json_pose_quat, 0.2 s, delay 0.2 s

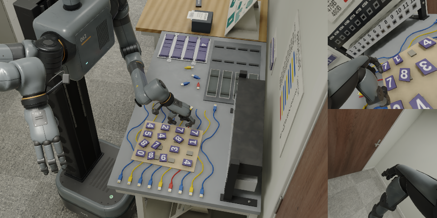R 359 -518 482, 0 0 -100, 71 -71 0, 96, tips 17 -13 122, 29 106 123, 6 107 125, -18 107 121. L 472 59 45, 1 1 -100, -93 -38 -1, 23, tips 17 -19 108, 26 -73 109, 6 -44 75, -13 -40 66. Base. Camera 902 -933 1296, -31 61 -73, 89 45 -1
{"right": {"position": [0.359, -0.518, 0.482], "rotation": [0.001, 0.924, 0.382, -0.003], "gripper": 0.096, "thumb": [0.017, -0.013, 0.122], "index": [0.029, 0.106, 0.123], "middle": [0.006, 0.107, 0.125], "ring": [-0.018, 0.107, 0.121]}, "left": {"position": [0.472, 0.059, 0.045], "rotation": [0.006, -0.830, 0.557, -0.001], "gripper": 0.023, "thumb": [0.017, -0.019, 0.108], "index": [0.026, -0.073, 0.109], "middle": [0.006, -0.044, 0.075], "ring": [-0.013, -0.040, 0.066]}, "base": [0.000, 0.000, 0.000]}

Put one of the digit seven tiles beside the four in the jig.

{"left": {"position": [0.473, 0.052, 0.035], "rotation": [0.003, -0.830, 0.558, -0.002], "thumb": [0.017, -0.020, 0.108], "middle": [0.006, -0.044, 0.074], "ring": [-0.013, -0.041, 0.066]}}
